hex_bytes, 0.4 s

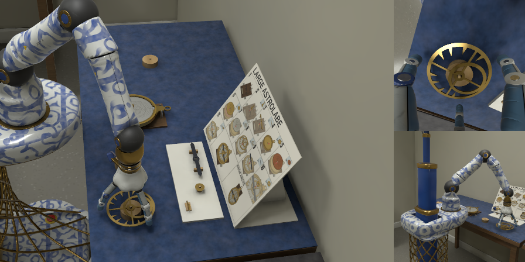R -111 1224 1040, 0 100 -1, 98 0 19, 142, tips 0 -84 146, 72 42 146, -72 42 146. Base. Camera 1266, 4 67 74, 100 -6 0

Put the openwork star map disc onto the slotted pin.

80680A88D80080080000080082880D7F27F780E800800800800800800
